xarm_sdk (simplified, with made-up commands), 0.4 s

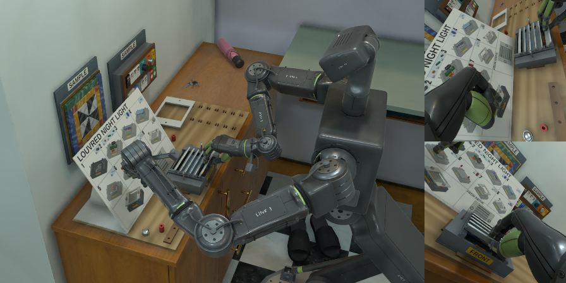R 441 -53 85, 56 -6 -83, 83 -3 56, 0, tips 15 40 124, 23 54 125, 6 54 125, -11 43 56, -22 42 50. L 573 176 144, 0 0 -100, -46 89 0, 0, tips 21 -44 80, 18 -46 124, 6 -44 74, -10 -40 66, -23 -39 60. Base. Camera 60 1225 1181, 22 -76 -61, -96 -29 2
right.set_servo_cartesian([440.8, -52.8, 85.0, 146.1, 2.3, 86.7])
right.set_gripper_position(0)
right.move_thumb(14.7, 40.3, 123.8)
right.move_index(22.7, 53.7, 125.2)
right.move_middle(5.5, 53.7, 124.8)
right.move_ring(-10.5, 42.5, 55.7)
right.move_little(-22.1, 41.9, 50.5)
left.set_servo_cartesian([572.6, 176.4, 143.6, -179.8, -0.2, -152.8])
left.set_gripper_position(0)
left.move_thumb(20.8, -44.0, 80.2)
left.move_index(17.7, -45.6, 123.7)
left.move_middle(6.0, -43.8, 74.4)
left.move_ring(-10.0, -40.1, 66.3)
left.move_little(-22.5, -38.6, 60.0)
base.move(0.0, 0.0, 0.0)

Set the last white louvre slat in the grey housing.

right.set_servo_cartesian([446.1, -52.0, 76.2, 145.8, 2.3, 86.7])
right.move_thumb(17.0, 59.7, 115.5)
right.move_index(20.8, 43.2, 121.0)
right.move_middle(5.2, 44.7, 120.1)
right.move_ring(-10.3, 42.4, 55.7)
right.move_little(-21.6, 41.9, 50.4)
left.set_servo_cartesian([572.5, 176.5, 143.6, -179.8, -0.1, -152.8])
left.move_thumb(21.5, -44.5, 80.1)
left.move_index(17.4, -47.8, 124.2)
left.move_middle(5.9, -43.2, 74.8)
left.move_ring(-10.2, -40.3, 66.4)
left.move_little(-22.5, -38.6, 59.9)
base.move(0.1, 0.0, 0.0)
